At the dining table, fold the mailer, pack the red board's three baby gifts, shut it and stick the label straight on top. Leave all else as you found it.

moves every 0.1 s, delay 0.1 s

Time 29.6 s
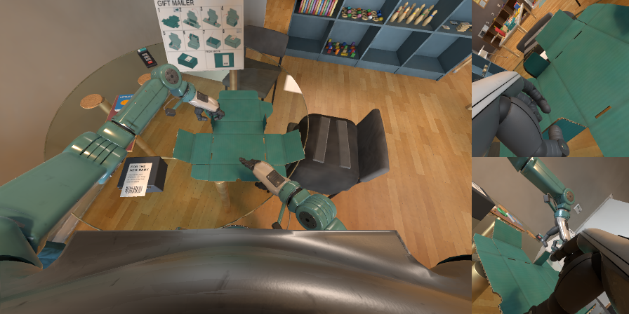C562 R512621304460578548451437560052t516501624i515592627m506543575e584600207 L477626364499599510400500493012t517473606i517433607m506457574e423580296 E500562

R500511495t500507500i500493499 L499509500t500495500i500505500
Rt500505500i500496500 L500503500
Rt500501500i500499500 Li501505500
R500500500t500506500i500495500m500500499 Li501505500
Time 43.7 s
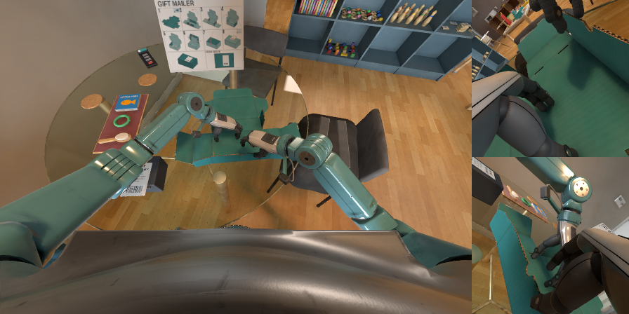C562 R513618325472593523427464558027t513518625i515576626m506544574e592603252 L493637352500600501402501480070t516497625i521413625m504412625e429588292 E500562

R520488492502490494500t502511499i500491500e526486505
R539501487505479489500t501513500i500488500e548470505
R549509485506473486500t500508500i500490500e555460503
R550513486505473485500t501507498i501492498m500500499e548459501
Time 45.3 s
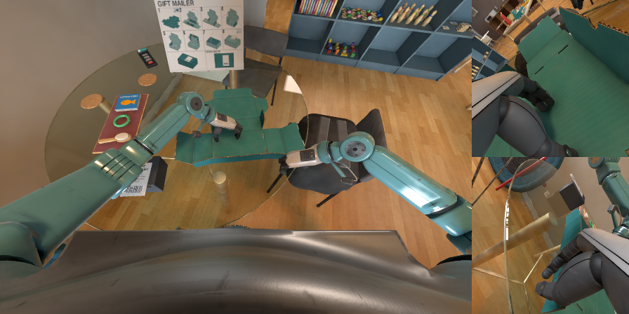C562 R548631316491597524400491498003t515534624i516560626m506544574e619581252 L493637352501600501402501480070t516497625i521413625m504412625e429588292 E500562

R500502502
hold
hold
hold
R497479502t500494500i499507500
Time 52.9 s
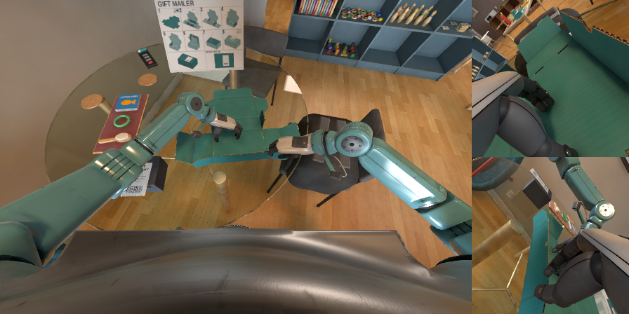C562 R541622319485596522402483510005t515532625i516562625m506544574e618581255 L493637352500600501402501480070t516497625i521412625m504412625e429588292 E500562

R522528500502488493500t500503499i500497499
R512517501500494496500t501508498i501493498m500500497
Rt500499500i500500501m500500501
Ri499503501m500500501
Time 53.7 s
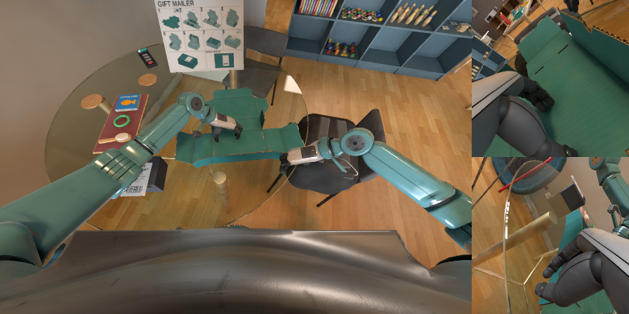C562 R549631319490597524401491494003t515534624i516560625m506544574e619580255 L493637352500600501402501480070t516497625i521412625m504412625e429588292 E500562

R502501527500500502500t500505500i500496500
R503502531499502511500
R502503529498504521500t500504500i501496500
R499505528494504526500t500504500i501496500
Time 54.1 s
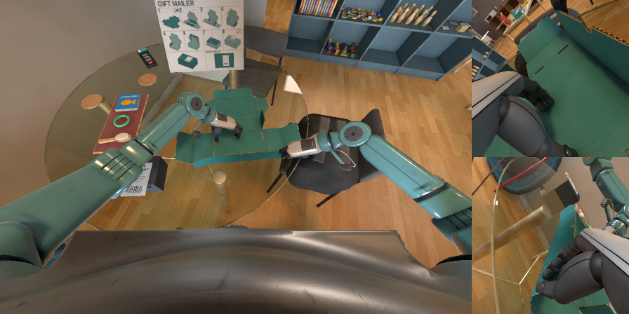C562 R550631328480595523402480496000t515538624i516557625m506544574e614584259 L493637352500600501402501480070t516497625i521412625m504412625e429588292 E500562

R494505527491503525500t500504500i501496500
R486503524490501516500t500504500i500496500
R480502519490499506500t500507498i500494498m500500499
R476502514490497500500t501510497i501491497m500500497
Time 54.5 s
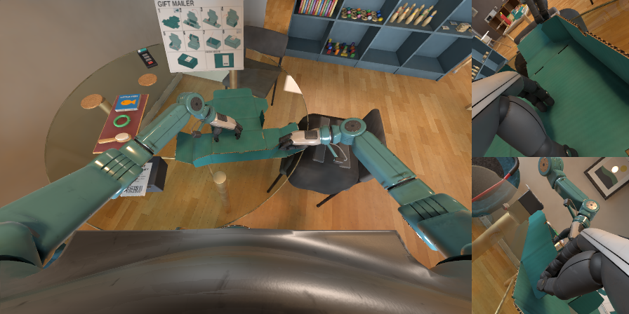C562 R546632337454588514412453503000t515540625i517553626m506544574e605589266 L493637352500600501402501480070t516497625i521412625m504412625e429588292 E500562

R474503510490496497500t501505499i501496499
R473504506490495494500t501505499m500500497
R472503501490495492500i501497499m500500497
R473502496490496491500t500505498m500500497
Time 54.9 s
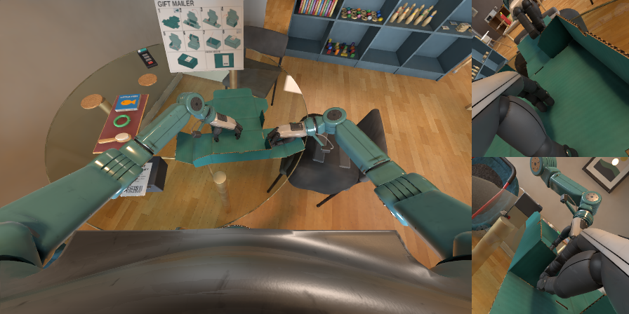C562 R534633340458590497410458504000t515541625i517552626m506544571e595588279 L493637352500600501402501480070t516497625i521412625m504412625e429588292 E500562

R476502491491497491500
R481502488492498492500
R486502487493498494500
R492501488496499495500
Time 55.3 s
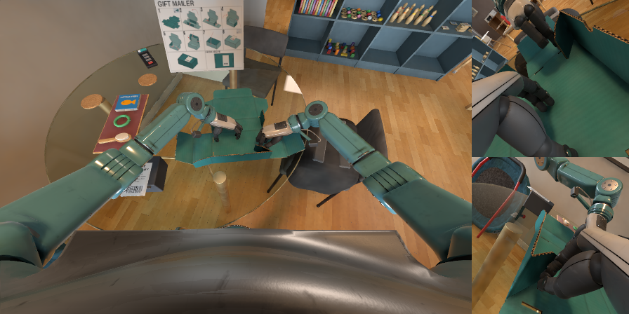C562 R525634336469594483405470505000t515541625i517552626m506544568e592588283 L493637352500600501402501480070t516497625i521412625m504412625e429588292 E500562

R495501491498500497500t500504498
R498501495499500498500
Ri500497499
hold
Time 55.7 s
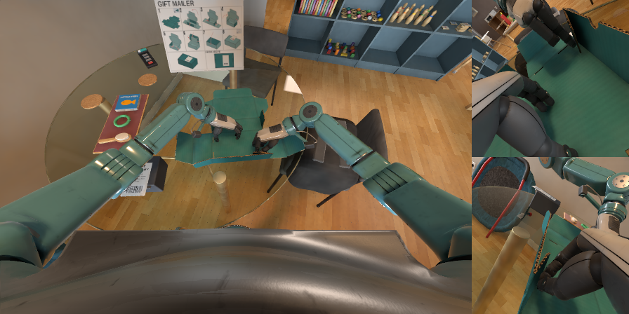C562 R524634332474594481404474505000t515541624i517552626m506544568e592588282 L493637352501600501402501480070t516497625i521412625m504412625e429588292 E500562

hold
hold
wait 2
Rt501504499i501498499
R501501505500500502500
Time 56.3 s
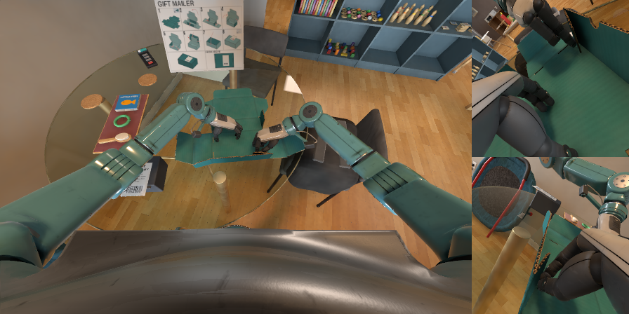C562 R524634332473594480404474505000t515541624i517552626m506544568e592588282 L493637352500600501402501480070t516497625i521412625m504412625e429588292 E500562

R503499509500500503500
R505485511502500503500
R506469511503501503500
R507461510504501504500
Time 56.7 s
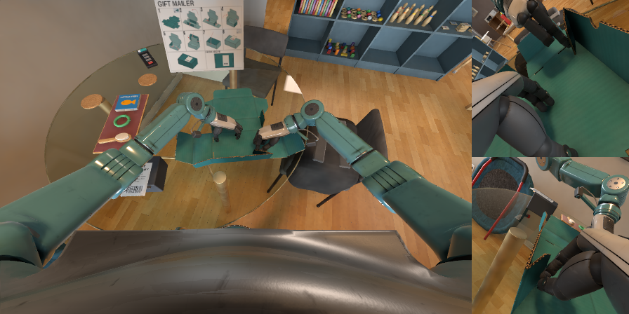C562 R525629335470594483405470505000t515541624i517553625m506544568e594586283 L493637352500600501402501480070t516497625i521412625m504412625e429588292 E500562

R507464508503501504500
R505478506502501502500
Rt500503498
R500500502
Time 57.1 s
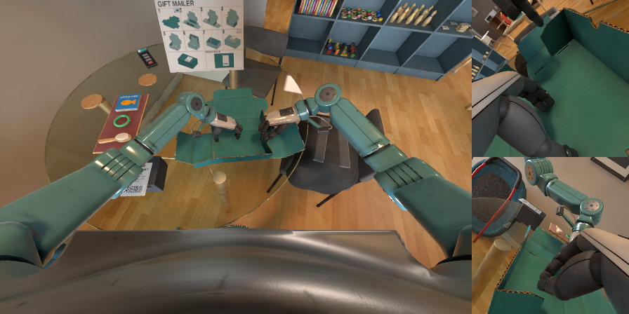C562 R527617338466593487406466505000t515541624i517553625m506544568e597584283 L493637352501600501402501480070t516497625i521412625m504412625e429588292 E500562

Rt500503499
hold
hold
hold
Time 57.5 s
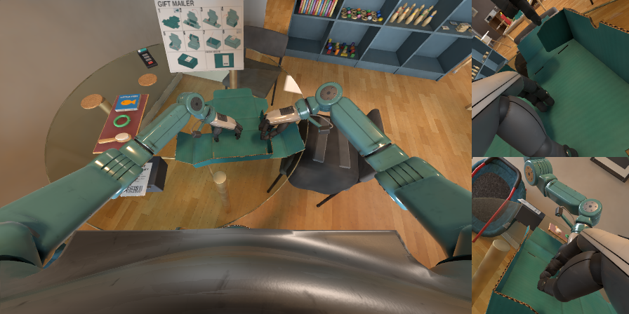C562 R527616338466593487406466505000t515541624i517553625m506544568e597584283 L493637352500600501402501480070t516497625i521412625m504412625e429588292 E500562

hold
R491498485507502494500e516498489
R482495468515505487500e526498480
R478494460518506485500
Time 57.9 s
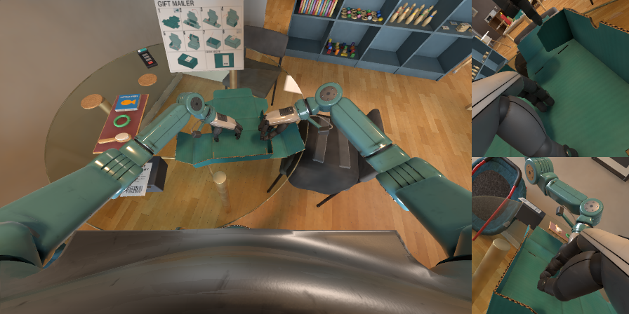C562 R525616334472596494404472505000t515541624i517553625m506544568e602583279 L493637352501600500402501480070t516498625i521412625m504412625e429588292 E500562

R479497462518506486500
R482509468514505489500
R487521475510503493500
R493526485505501496500
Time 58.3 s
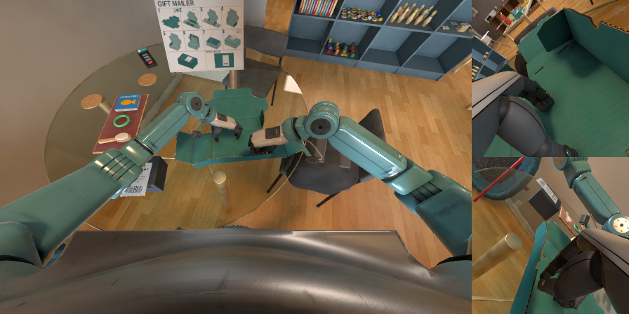C562 R518617319491598518401489508000t515541624i517553625m506544568e605586273 L493637352501600501402501480070t516497625i521412625m504412625e429588292 E500562

R497524495
R499517508500500500500
R499510519
R498505524
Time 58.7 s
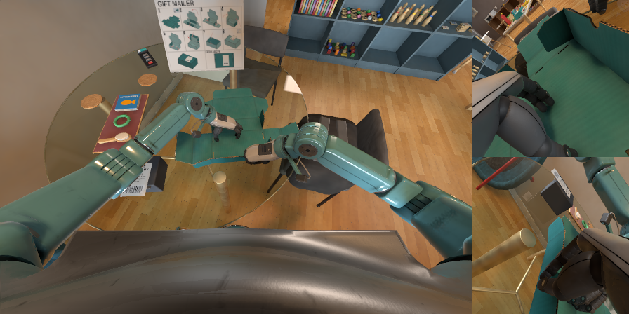C562 R516626319493597521401491509000t515541624i517553625m506544568e603588272 L493637352500600501402501480070t516497625i521412625m504412625e429588292 E500562

R498502523
R499500515t501508497i501493497
R500500504t501516494i502484494m500500499 L497513498
R501497491t502523490i504478490m500501498 L497506498
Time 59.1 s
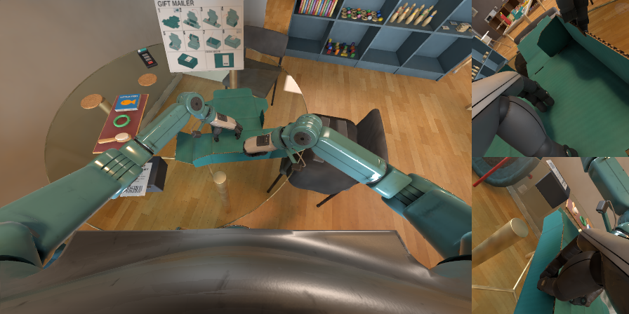C562 R516626326493598521401491508000t516541624i518552625m506544568e601588275 L493637352500600501402501480070t516497625i521412625m504412625e429588292 E500562

R502492481t502525489i504476488m500500497 L497496498
R502478483t504527487i505473485m500500497 L498482498
R500466493t505526488i506474486m500500498 L500468499t500496500i500505500m500504500
R495474511496499499500t504518492i504481491m500500501 L500468501500499500500t500487500i500511500m500507500
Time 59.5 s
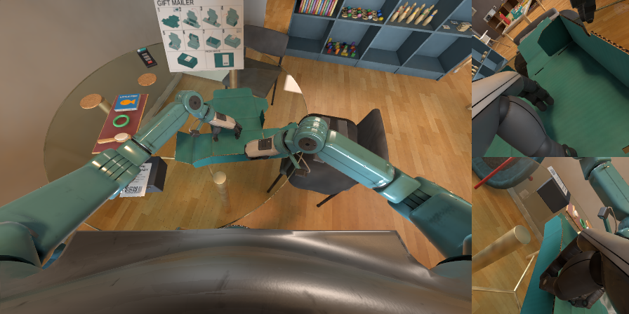C562 R516619319493597522401491508000t513544623i517551625m506544565e604586274 L492632351500600500402500481071t515496625i521411625m504410626e426586292 E500562

R490490526493499497500t503506498i501494497m500500506 L499474503500498500500t500500499i500502500m500502500
R487498534492499497500t503490501i499510501m500501507 L495478506t500498500i500503500m500504500
R487499535491498497500t502494501i500505501m500500506 L491480508501499500500t500495500i500507500m500509500
R487501535491498497500t501490501i499509501m500499505 L487485510502501500500t500489500i500512500m500512500
